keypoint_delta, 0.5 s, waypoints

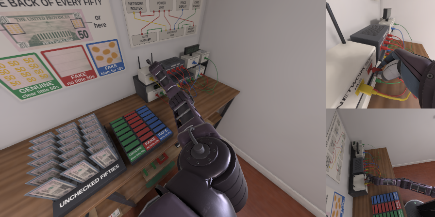R -33 404 730, -36 80 48, 81 1 59, 1, tips 13 30 105, 13 50 106, 5 38 53, -8 36 47, -18 35 43. Base. Head -52 45. Camera 623, 0 71 71, 100 0 0

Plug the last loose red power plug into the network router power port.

R498501501504499502496499497t504521491i504479490r500499501l500500500 B500500500 E501500
